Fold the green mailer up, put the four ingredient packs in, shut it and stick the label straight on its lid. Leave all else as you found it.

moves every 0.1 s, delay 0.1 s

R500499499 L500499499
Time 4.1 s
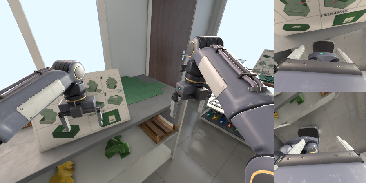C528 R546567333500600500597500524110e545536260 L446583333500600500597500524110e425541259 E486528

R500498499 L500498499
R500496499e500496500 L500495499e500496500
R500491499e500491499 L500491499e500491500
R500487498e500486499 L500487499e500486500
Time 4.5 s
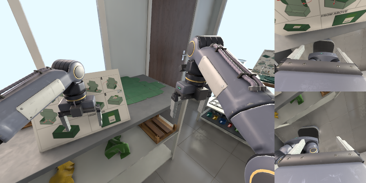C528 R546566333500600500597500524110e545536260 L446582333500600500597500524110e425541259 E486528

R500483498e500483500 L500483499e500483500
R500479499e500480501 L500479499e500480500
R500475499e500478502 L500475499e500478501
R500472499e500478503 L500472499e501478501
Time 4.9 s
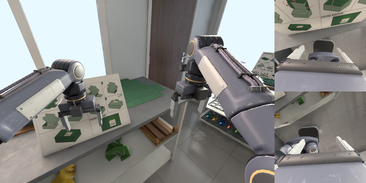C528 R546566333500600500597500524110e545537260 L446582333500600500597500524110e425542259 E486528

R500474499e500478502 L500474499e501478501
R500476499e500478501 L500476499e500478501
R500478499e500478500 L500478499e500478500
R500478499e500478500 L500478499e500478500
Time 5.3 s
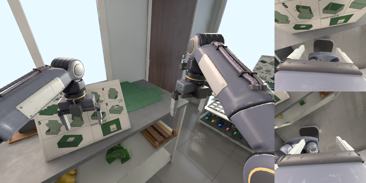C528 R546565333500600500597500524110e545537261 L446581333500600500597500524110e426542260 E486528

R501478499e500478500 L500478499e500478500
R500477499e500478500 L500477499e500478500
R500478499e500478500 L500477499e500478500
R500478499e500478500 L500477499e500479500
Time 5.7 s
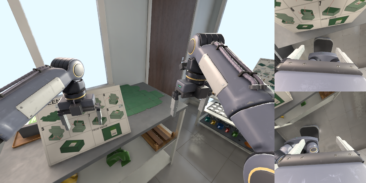C528 R546565333500600500597500524110e545536261 L446581333500600500597500524110e426541260 E486528

R500478499e500479500 L500479499e500479500
R500478499e500479500 L500479499e500479500
R500478498e500479500 L500478498e500479500
R500478498e500478500 L500478498e500478500
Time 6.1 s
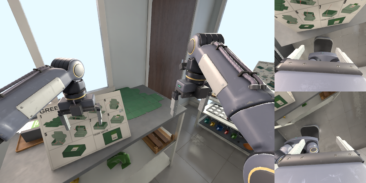C528 R546565333500600500597500524110e545537261 L446581333500600500597500524110e426542260 E486528

R500478499e500479500 L500478499e500479500
R500479499e500479500 L500478499e500479500
R500480499e500479499 L500480499e500479500
R500479498e500478499 L500479499e500479500
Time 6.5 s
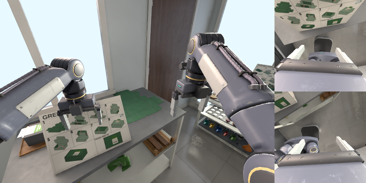C528 R546565333500600500597500524110e545536261 L446581333500600500597500524110e426541259 E486528

R500477499e500478500 L500477499e500478500
R500478499e500478500 L500477499e500478500
R500477499e500478500 L500477499e500478500
R500477498e500478500 L501477499e500479500
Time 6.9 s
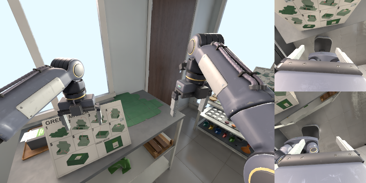C528 R546565333500600500597500524110e545537261 L446581333500600500597500524110e426542259 E486528

R500477498e500479500 L500478498e500479500
R500479499e500479500 L500479498e500479500
R500479499e500479500 L500479499e500479500
R501479499e500479500 L500479499e500479501
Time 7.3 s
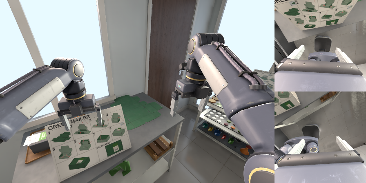C528 R546565333500600500597500524110e545536261 L446581333500600500597500524110e426541259 E486528

R501479498e500478499 L500479499e499478500
R500483498e500478498 L500482498e499478499
R499487499e499482498 L500487499e499482499
R500490499e499488499 L500491499e500488500
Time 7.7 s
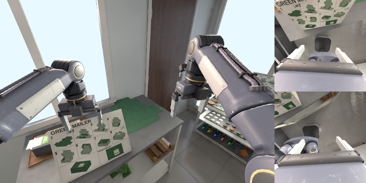C528 R546566333500600500597500524110e545537260 L446582333500600500597500524110e425542259 E486528

hold
hold
hold
hold
hold
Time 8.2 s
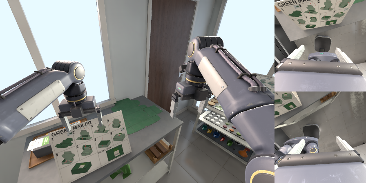C528 R546567333500600500597500524110e545536260 L446583333500600500597500524110e425541259 E486528

B500499500
B500496502
B501491504
B502484507
B503478510
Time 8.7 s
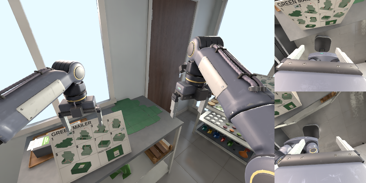C528 R546567333500600500597500524110e547536261 L446583333500600500597500524110e427541260 E486528

B504473513
B504468515
B505463517
B505457520
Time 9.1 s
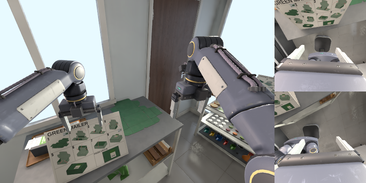C528 R546567333500600500597500524110e547536261 L446583333500600500597500524110e428541259 E486528

B506452522
B507448524
B508444526
B508441527
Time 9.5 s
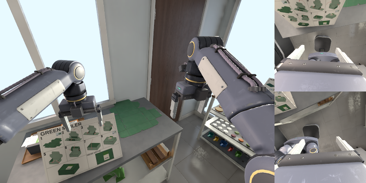C528 R546567333500600500597500524110e545536261 L446583333500600500597500524110e426541260 E486528

B509436529
B509434530
B510431532
B510429533
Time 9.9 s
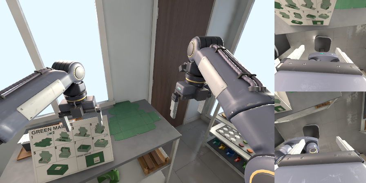C528 R546567333500600500597500524110e545536260 L446583333500600500597500524110e425541259 E486528

B511427534
B511426535
B511424535
B510424535
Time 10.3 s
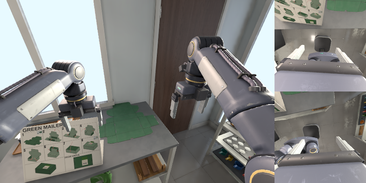C528 R546567333500600500597500524110e545536260 L446583333500600500597500524110e426541260 E486528

B511422536
B511423536
B511426534
B511425535
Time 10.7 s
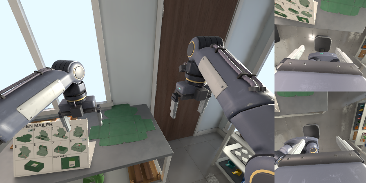C528 R546567333500600500597500524110e544536260 L446583333500600500597500524110e425541259 E486528

B511428533
B510430532
B509432531
B509436530
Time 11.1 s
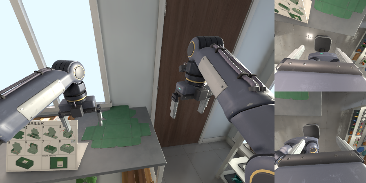C528 R546567333500600500597500524110e545536260 L446583333500600500597500524110e425541259 E486528

B508440528
B508442527
B507447524
B507451522
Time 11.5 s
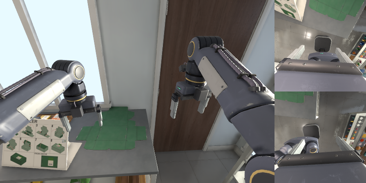C528 R546567333500600500597500524110e545536260 L446583333500600500597500524110e425541259 E486528

B506455521
B505460519
B504466516
B504471513
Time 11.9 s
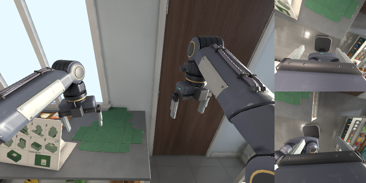C528 R546567333500600500597500524110e546536261 L446583333500600500597500524110e426541259 E486528

B503477510
B502482508
B501488506
B501494503
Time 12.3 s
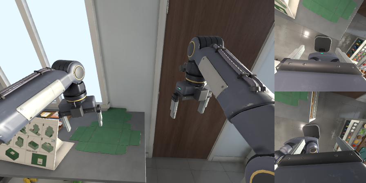C528 R546567333500600500597500524110e545536260 L446583333500600500597500524110e425541259 E486528

hold
hold
hold
hold
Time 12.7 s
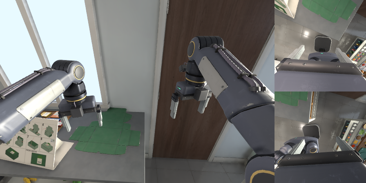C528 R546567333500600500597500524110e545536260 L446583333500600500597500524110e425541259 E486528

hold
E509510
E532535
E559565
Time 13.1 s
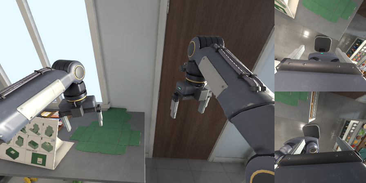C528 R546566333500600500597500523110e545536260 L446582333500600500597500523110e426541260 E486528

E578586
E577585
E557562
hold
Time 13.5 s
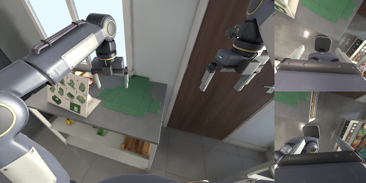C545 R573560320500600500600500497110e552529250 L476576346500600500600500497110e437534281 E502545

hold
hold
hold
hold
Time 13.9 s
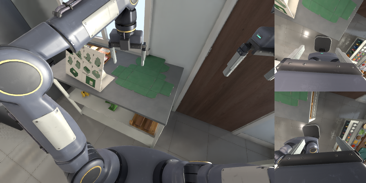C552 R582558313500600500599500486110e554527246 L489574350500600500599500486110e442532289 E508552

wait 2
Re511501496
Re525502492
Re533504491
Re535505493
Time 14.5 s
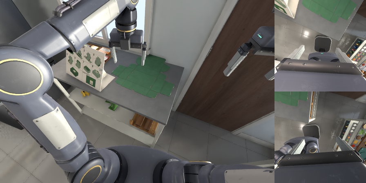C552 R582558313500600500599500486110e559527244 L489574350500600500599500486110e443532289 E508552

Re533507496
Re531508498
Re526507500
Re519505500
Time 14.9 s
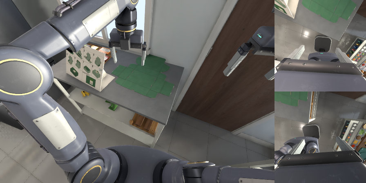C552 R582558313500600500599500486110e575531242 L488574350500600500599500486110e442532289 E508552

hold
Re506502501
hold
hold
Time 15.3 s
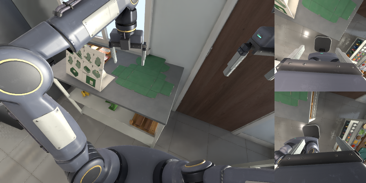C552 R582558313500600500599500486110e578532242 L489574350500600500599500486110e442532289 E508552

hold
Re504501500
hold
hold
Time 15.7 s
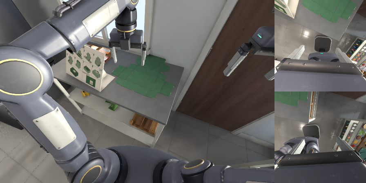C552 R582558313500600500599500486110e578532242 L489574350500600500599500486110e442532289 E508552

hold
hold
hold
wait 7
R490513514502501499460e503502507 L499511511502501499500
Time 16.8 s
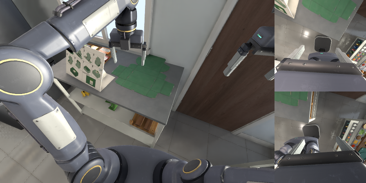C552 R582558313500600500599500486110e579532242 L489574350500600500599500486110e442532289 E508552

R481528529504503499460e503501512 L498523524504503499500
R472539542505504498460e501500519 L497529531504504499500
R466547551506505498500 L497529530504504499500
R461553557507506497500 L497528529505503498500
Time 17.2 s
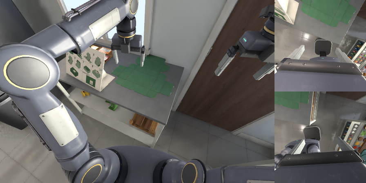C552 R579564320500600502599500484106e580532244 L488583360501600504598499482110e443533292 E508552

R459554557507506497460 L498528530505504498500
R466545547506505497460 L497528530505504498500
R475537539506504498460 L498529530505504499500
R477533536506503499460 L498528529505503499500
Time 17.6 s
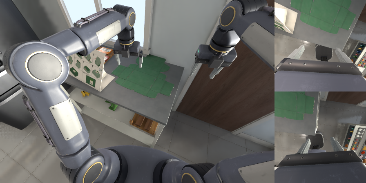C552 R564585342505599511597498476057e578532259 L487597374504599511597498476110e445537299 E508552

R477533536505503499460 L499527529505503498500
R476534537505504499460 L498527530505504498500
R476534537505504499471 L498528530505504498500
R477533536505504499500 L498528529504504499500
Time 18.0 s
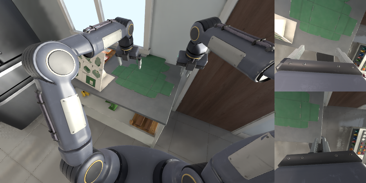C552 R555598356507598516596498471007e575534270 L487607385507598516596498471110e446540305 E508552

R478533536505503499500 L498527528504504499500
R478533536505503499500 L499527529505503499500
R477533536505504499500 L499527529505503498500
R477534536505504499500 L499528529505504498500
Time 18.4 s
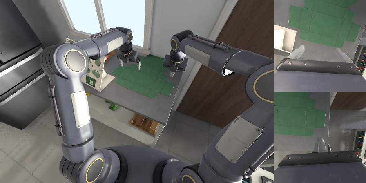C552 R546612372510597522594498466000e569538285 L486619398510597522594498466110e448546314 E508552

R478533535505504499500 L498527529505504499500
R477533536505503498500 L498527529505503499500
R477534536505503498500 L499527529505503498500
R478533536505504499500 L499527529505504498500
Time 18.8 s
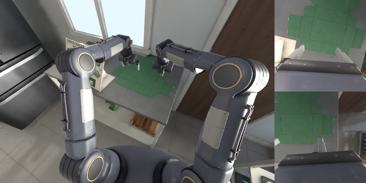C552 R535629389514595528592498461000e557549303 L485632412514595528592498461110e449557324 E508552

R478534536505504499500 L499528530505504499500
R478534537505504499500 L499528530505504499500
R478534536505503499500 L499528529505504498500
R481534532505503499500 L499528525504503498500
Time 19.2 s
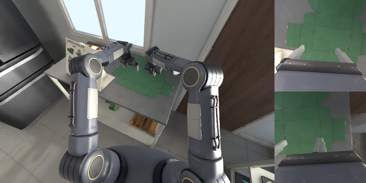C552 R525643404517593533590499456000e545564316 L485645425517593533589499455110e450569333 E508552

R484535526504503499500 L500530521503502499500
R490536517 L500534513503502500500
R496535508 L500534506
R500530502501500500500 L500529501
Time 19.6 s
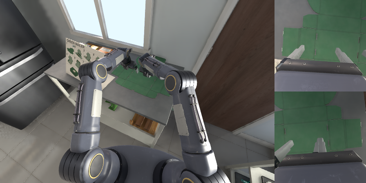C552 R521657412519592535588500453000e538576321 L485657431519591536588500453110e451579338 E508552

R500522499 L501521499
R500514498501500500500 L501513498
R501507499 L500507498
hold
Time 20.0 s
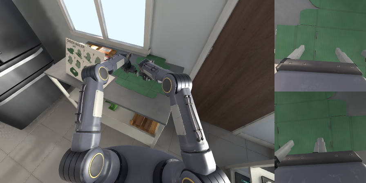C552 R520666412519591536588500453000e537581324 L485665431519591536588500453110e451584340 E508552

hold
hold
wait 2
R501498497 L501498498
hold
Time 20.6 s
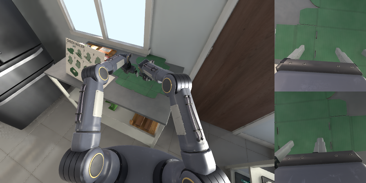C552 R521666412519591536588500453000e537582324 L485666431519591536588500453110e451584340 E508552

L501498498
hold
hold
R500509499 L501509498
R500519499 L501519498
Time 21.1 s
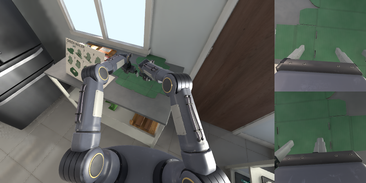C552 R521666412519591536588500453000e537581324 L485666431519591536588500453110e451584340 E508552

R501522499 L500521499
R501516499 L500515500
R500508499 L500508499
R501507498 L501507498499500500500
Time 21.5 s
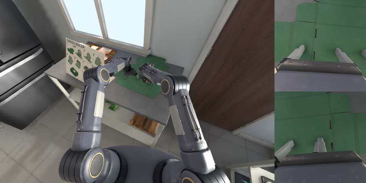C552 R521672413519591537588500453000e536585326 L485672432520591537588500453110e451588342 E508552

R506507495498500500500 L506507495498500501500
R513507492497500501500 L512507491498499501500
R521507488497499501500 L520507486497499501500
R526508485497499501500e521491500 L525507483497499502500
